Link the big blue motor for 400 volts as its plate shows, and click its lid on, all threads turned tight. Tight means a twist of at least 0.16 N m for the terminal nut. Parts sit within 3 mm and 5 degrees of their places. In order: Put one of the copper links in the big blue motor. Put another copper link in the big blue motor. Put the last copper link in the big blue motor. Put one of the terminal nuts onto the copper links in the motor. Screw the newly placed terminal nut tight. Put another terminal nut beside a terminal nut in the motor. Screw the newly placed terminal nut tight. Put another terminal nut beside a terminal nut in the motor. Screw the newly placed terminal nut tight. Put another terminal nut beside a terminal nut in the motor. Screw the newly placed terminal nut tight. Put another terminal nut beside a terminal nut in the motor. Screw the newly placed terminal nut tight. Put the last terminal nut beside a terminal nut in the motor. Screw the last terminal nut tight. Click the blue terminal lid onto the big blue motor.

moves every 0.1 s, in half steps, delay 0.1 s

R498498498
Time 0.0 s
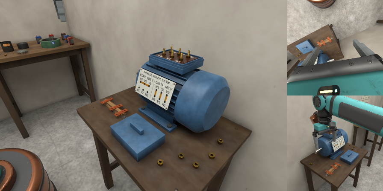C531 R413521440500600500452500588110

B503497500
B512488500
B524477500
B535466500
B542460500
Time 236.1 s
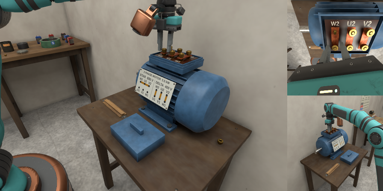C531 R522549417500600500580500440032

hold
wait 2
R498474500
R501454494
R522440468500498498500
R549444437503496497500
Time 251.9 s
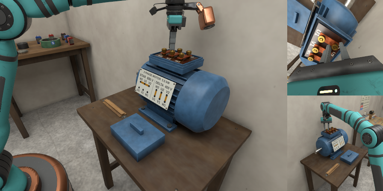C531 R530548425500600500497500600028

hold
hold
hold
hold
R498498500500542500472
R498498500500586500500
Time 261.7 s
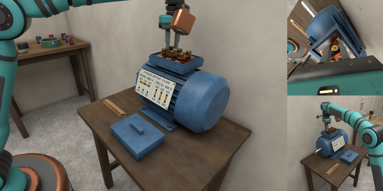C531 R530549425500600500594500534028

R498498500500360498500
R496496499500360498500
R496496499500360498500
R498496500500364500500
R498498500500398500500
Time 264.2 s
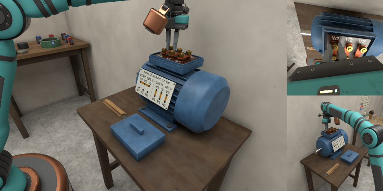C531 R530549424500600500582500442019

R502498502500470498510
R502498502500402498509
R500498502500370500500
R498496500500360500500
R496496499500360500500
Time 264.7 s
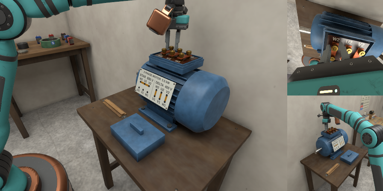C531 R530549425500600500595500469028

R498496500500360500500
R498498500500360498500
R498496500500360498500
R496498499500360498500
R496496499500360500500
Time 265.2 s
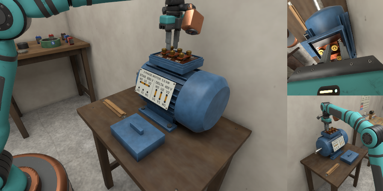C531 R530549425500600500580500561028

R498498500500360500500
R498496500500360500500
R498498500500374498500
R498498500500446498500
R498498500500530498472
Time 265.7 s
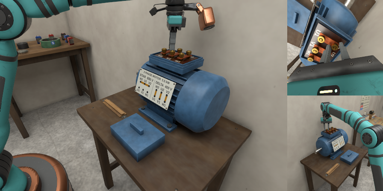C531 R530549425500600500506500600028

R498498500500598500500
R498498500500630500500
R498498500500638500500
R498498502500640500500
R498498502500640500500
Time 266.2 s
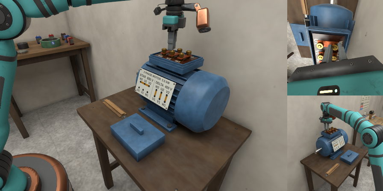C531 R530549424500600500559500580019

R498498502500640500500
R498498502500640500500
R500498502500640500500
R500498502500640500500
R500498502502640498500
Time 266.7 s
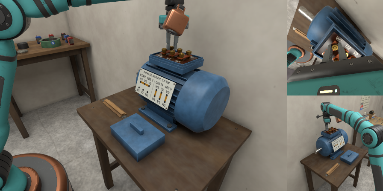C531 R530549424500600500600500497019

R500498502502640498500
R500498502502634498500
R500498502500598500500
R500498502500556500500
hold
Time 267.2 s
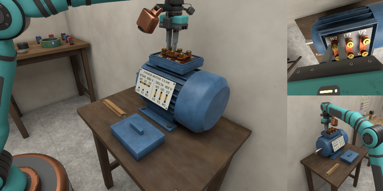C531 R530549424500600500562500422019

hold
hold
hold
R500498500500456498510
R500498500500412498500
R500496500500376500500
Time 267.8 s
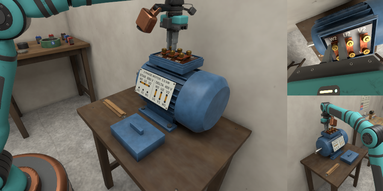C531 R530549425500600500560500420024

R498496500500364500500
R498496500500360500500
R498498500500360500500
R496496499500360500500
R496498499500360500500
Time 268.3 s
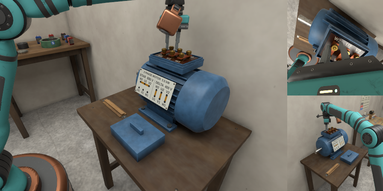C531 R530549425500600500600500498028

R498498500500360498500
R498498500500360498500
R498496500500360498500
R498496500500360498500
R498496502500360498500
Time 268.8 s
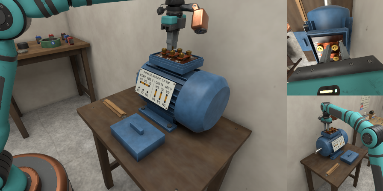C531 R530549425500600500559500581028

R498498500500374500500
R496498499500446500500
R498498500500530500472
R498498500500598498500
R498496500500630498500
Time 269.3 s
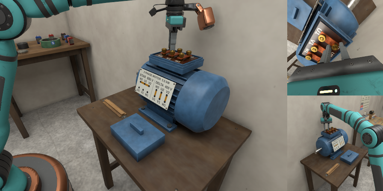C531 R530549425500600500501500600019

R498496500500638500500
R498496502500640500500
R498496502500640500500
R498498502500640500500
R498498502500640500500
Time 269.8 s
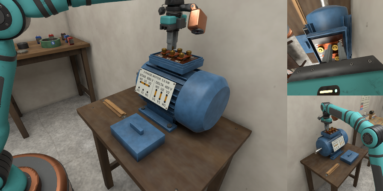C531 R530549424500600500580500560018

R500498502502640500500
R500498502502640500500
R500498502502640500500
R500498502500640500500
R500498502500626500500
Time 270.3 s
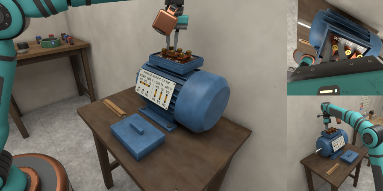C531 R530549424500600500595500468018

R500498502500556500500
R502496502502472498510
R502496502502404498500
R500496500500372500500
R496496499500362500500
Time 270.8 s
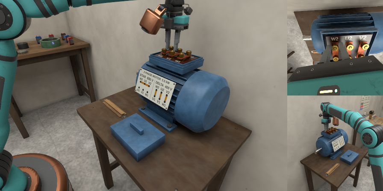C531 R530549425500600500582500443028

R496498499498362500500
R498498500500362498500
R498498500500362498500
R498496500500362498500
R498498500500362500500
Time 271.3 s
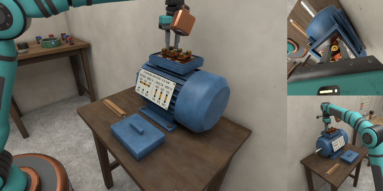C531 R530549425500600500594500534028

R498498500500362500500
R498498500500368500500
R496496499500404498500
R496496499500446498500
hold
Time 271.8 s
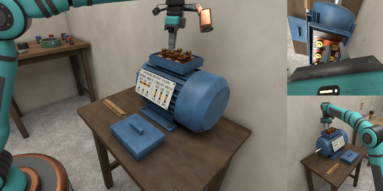C531 R530549425500600500531500595028

hold
hold
hold
R498498500500542500472
R498498500500584500500
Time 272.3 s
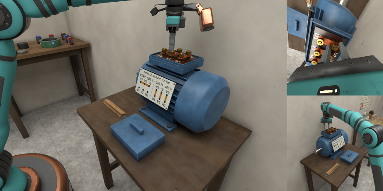C531 R530549425500600500523500597027

R498498500500622500500
R498498502500634500500
R498498502500638500500
R498498502500638500500
R498498502500638500500
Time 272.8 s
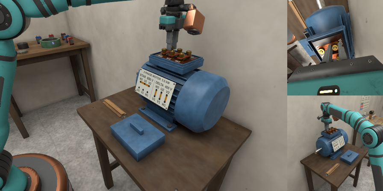C531 R530549424500600500587500550019

R500498502500638500500
R500498502500638500500
R500498502502638500500
R500498502502638500500
R500498502502630500500
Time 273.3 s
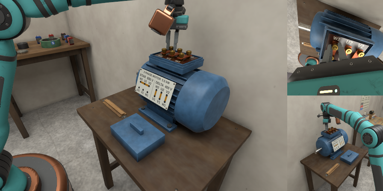C531 R530549424500600500591500459019

R500498502502596500500
hold
hold
R500498500500506498500
hold
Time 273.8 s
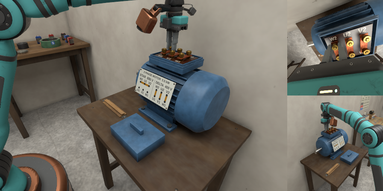C531 R530549424500600500559500419019

hold
hold
R498498500500500500500
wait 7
R500498500500458500510
R500498500500418500509
R500498500500382500500
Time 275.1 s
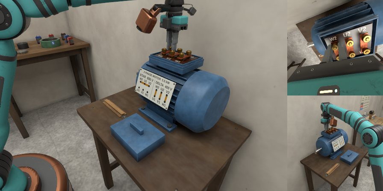C531 R530549425500600500560500420024

R498496500500366498500
R498496500500360498500
R498496502500358498500
R498498502498358500500
R498498502498362500500
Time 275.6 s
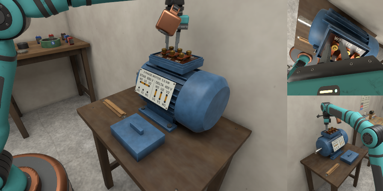C531 R530549424500600501600500495028

R498498500498394500500
R498496500500436498500
hold
hold
hold
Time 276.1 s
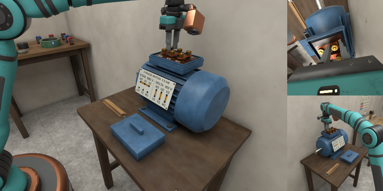C531 R530549425500600500581500558028

R498498500500500500472
hold
hold
hold
R500498500500504500500
R500498500500534500500
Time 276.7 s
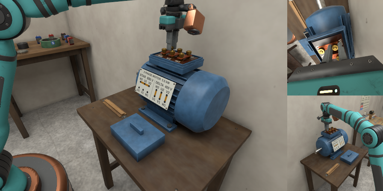C531 R530549425500600500581500559018

R500498500500574500500
R500498500500612500500
R500498500500630500500
R500498500500638500500
R500498502500638500500
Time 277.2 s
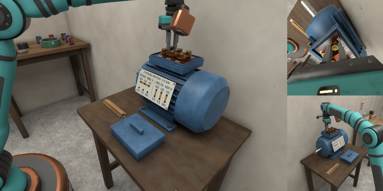C531 R530549424500600500599500515019

R500498502500638498500
R500498500500636498500
R498498498502606498500
R498498498502564500500
hold
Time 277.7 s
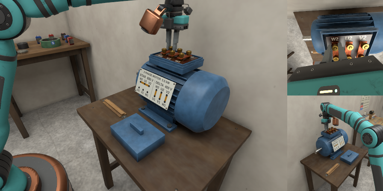C531 R530549425501600500572499431019

hold
hold
hold
R498498500500500500514
hold
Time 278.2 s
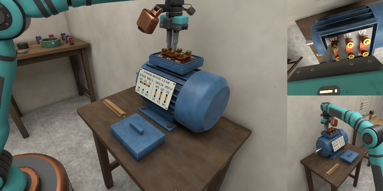C531 R530549425500600500564500423018

hold
R498496500
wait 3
R496478499500482500500
R493460496500458500500
R484454488500422500500
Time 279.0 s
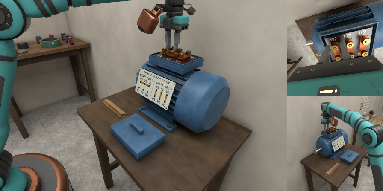C531 R530549425500600500565500424032

R474462480500396500500
R465478474498378500500
R462490471498370498500
R462504471498366498500
R467516472500372500500
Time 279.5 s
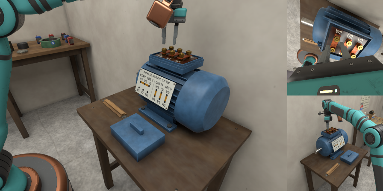C531 R526543421500600500598500481032

R476530480500398500500
R486536489500430500500
R493530494500462500500
R497516497500484500468
hold
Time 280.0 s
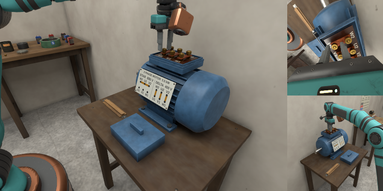C531 R522548418500600500589500546032

hold
hold
R500498500500508498500
R500498500500544498500
R500498502500588498500
